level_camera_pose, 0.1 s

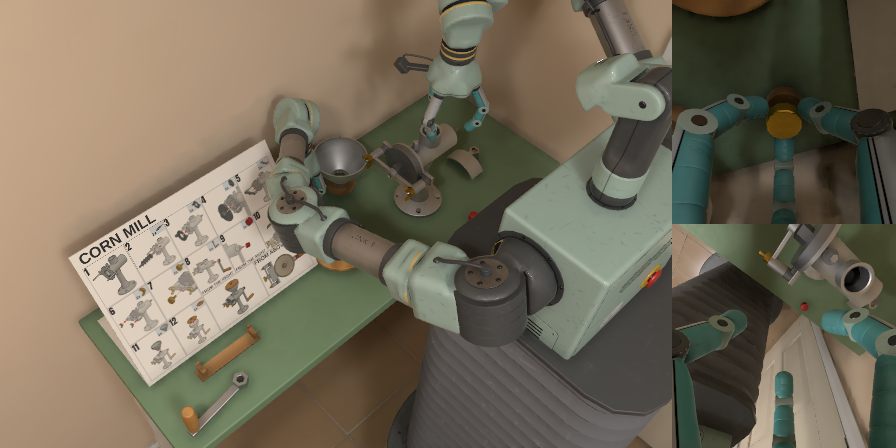R 202 889 934, 0 100 0, 65 0 76, 68, tips 0 -42 146, 37 21 146, -36 21 147. L -81 1192 1005, -2 100 -3, -61 -3 -79, 30, tips 0 22 147, 20 -12 147, -20 -12 147. Base. Camera 1227, 0 79 62, 100 0 0
R550722484500600500565500576068t500500500i500500500m500500500 L480798501498600497439497421030t500500500i500500500m500500500 B500500500

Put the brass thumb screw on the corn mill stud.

Rm500500499 L480798501498600497439497421011t500494497i493504497m507504497
